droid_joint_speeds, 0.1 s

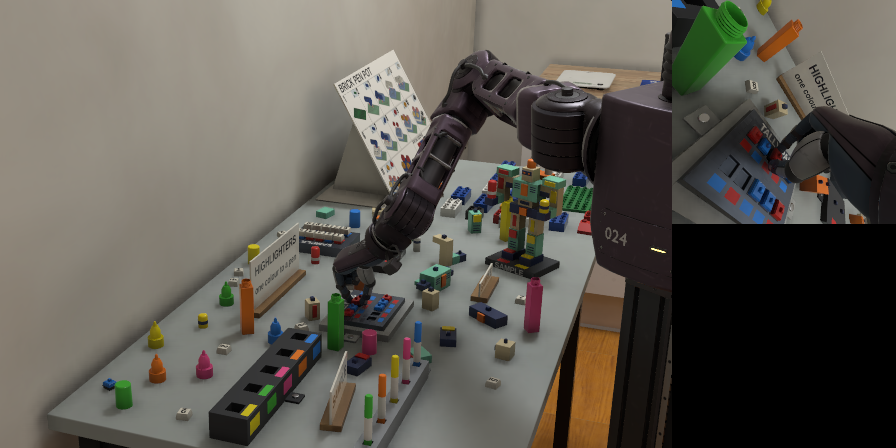R joints 83 119 -131 129 15 -67 95, 151 -504 813, -24 -15 -96, 53 -85 0, 5, tips 13 26 105, 13 49 106, 5 37 54, -9 36 48, -18 35 44. Torso joints 650. Base. Camera 1162 683 1519, -59 -73 -35, -78 63 1

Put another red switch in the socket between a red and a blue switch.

[0.00, 0.00, -0.01, 0.00, -0.01, 0.00, 0.01, 0.90, -0.002, -0.023, 0.000, -0.011, 0.023, 0.002, 0.000, 0.000, 0.000, 0.000, 0.000, 0.000, 0.000, 0.000, 0.000, 0.000, 0.000, 0.000, 0.00]
